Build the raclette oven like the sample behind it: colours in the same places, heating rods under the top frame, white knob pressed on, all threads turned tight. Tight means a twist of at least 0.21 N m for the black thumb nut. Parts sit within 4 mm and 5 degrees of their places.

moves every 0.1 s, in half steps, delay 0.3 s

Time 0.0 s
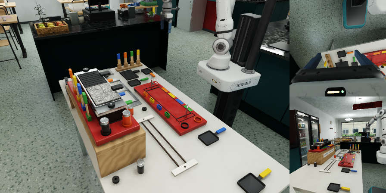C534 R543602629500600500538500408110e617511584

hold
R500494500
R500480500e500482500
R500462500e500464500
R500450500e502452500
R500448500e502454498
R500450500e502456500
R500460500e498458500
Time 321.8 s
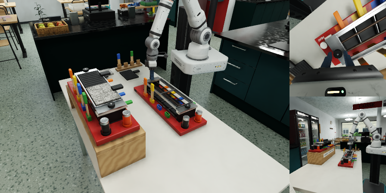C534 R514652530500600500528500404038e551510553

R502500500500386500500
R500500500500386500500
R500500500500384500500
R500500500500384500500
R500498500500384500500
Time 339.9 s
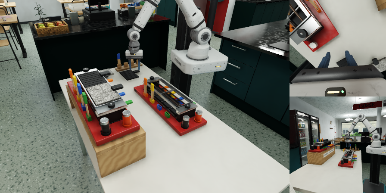C534 R480647551500600500400500493049e536517567

R399530561500476502500
R401530561500476502500
R401528561500474502500
R399530561500474502500
R399530561500474502500
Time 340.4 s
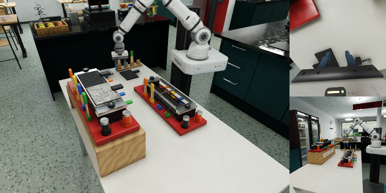C534 R455654567501600500404500471049e519533575

R405528559500476502500
R428520544502482502500
R455512528502488502500
R481504511
hold
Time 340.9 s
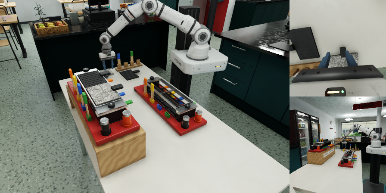C534 R429662582500600500413500450049e506554583

R500500500
hold
hold
hold
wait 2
R498536494500502498500
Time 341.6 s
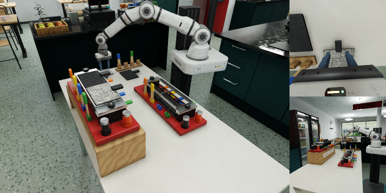C534 R425663585500600500415500447049e505556583

R496568490498504498500
R496570490
R498542496
R502522498
R502516500
R498510500
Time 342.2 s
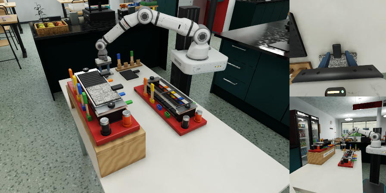C534 R425674583501600499414500449049e502565583

hold
R500498500
R500498500500500500460
R500498500500500500460
R500500500500500500460
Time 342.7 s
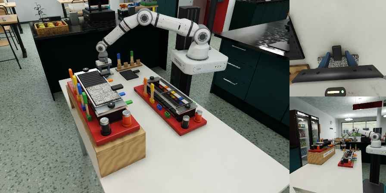C534 R425677583500600499414500449049e502566583

R500500500500500500460
hold
hold
hold
hold
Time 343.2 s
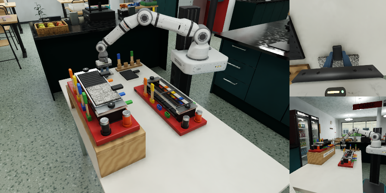C534 R425677583501600499414500449028e502566583

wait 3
R500488498
R504474496500498502500
R527450479502490502500
R556434459502482502500
R577430442502474502500
R587442436502472500500
R591450433502470500500
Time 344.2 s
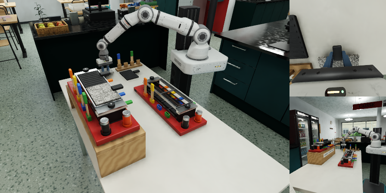C534 R430669579500600499418500443028e506556581

R593454433502470500500
R593452433502470500500
R591452433502470500500
R591452431502470502500
R591452431500470502500
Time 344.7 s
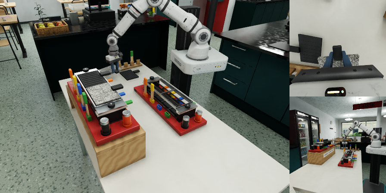C534 R453656562501600499435500424028e519533572

R593452433500470500500
R591452433502470500500
R591454433502470502500
R591452431500470502500
R591452431500470500500
